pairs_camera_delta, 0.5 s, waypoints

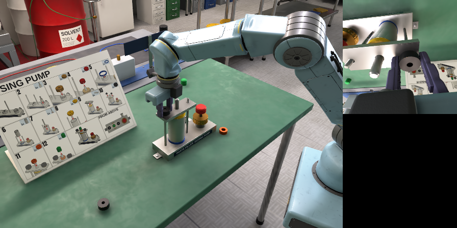R -10 -18 895, 0 80 59, -66 44 -61, 31. Base. Camera 693, 0 -80 -59

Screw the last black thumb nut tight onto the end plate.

position x=+1 y=-2 z=+1 rotation rx=-0.1 ry=-0.3 rz=-0.2 grip=+10 | base forward=+0 left=+0 turn_left=+0.0
